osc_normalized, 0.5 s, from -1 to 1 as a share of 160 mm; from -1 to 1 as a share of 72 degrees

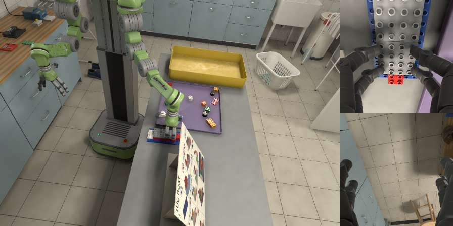R 423 -171 108, 0 0 -100, 0 100 0, 126, tips 18 -74 147, 18 74 147, -18 74 147, -18 -74 147. L 480 559 47, 2 1 -100, -99 -16 -3, 40, tips 19 27 144, 18 -29 145, -18 -27 146, -18 32 147. Base. Camera 1301 672 1044, -69 -11 -71, -24 97 8

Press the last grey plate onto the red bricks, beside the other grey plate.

[0.002, 0.001, -0.001, 0.000, 0.000, 0.000, -1.00, 0.000, 0.000, 0.000, 0.000, 0.000, 0.000, 0.000, 0.000, 0.000, 0.000, 0.000, 0.000, 0.004, 0.004, 0.039, -0.121, -0.010, 0.002, 0.61, 0.000, 0.000, 0.000, 0.000, 0.000, 0.000, 0.000, 0.000, 0.000, 0.000, 0.000, 0.000, 0.000, 0.000, 0.000]
